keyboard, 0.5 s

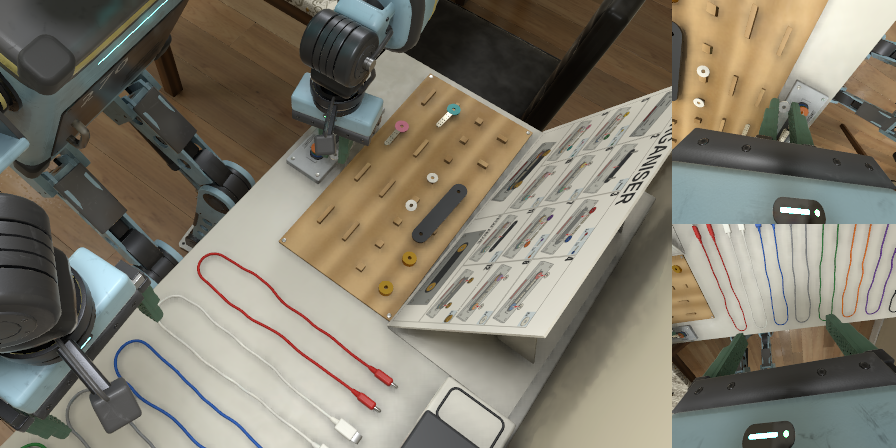R -189 541 141, 1 100 1, -53 1 -85, 110. L 17 753 511, 0 100 0, -92 0 40, 15. Base. Camera 813, 2 89 46, 100 -2 0

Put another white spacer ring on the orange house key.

L> a24 w22 e2 x6
